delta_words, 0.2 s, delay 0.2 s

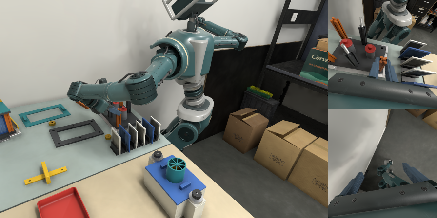R 264 397 1575, 0 100 0, 98 0 -22, 110. L -158 513 844, 63 63 46, 60 0 -80, 17. Base. Camera 613, 5 49 87, 99 -11 0

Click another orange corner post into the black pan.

R up 1 L down 1 tipnear 1 tipleft 1 open 13 B500500500
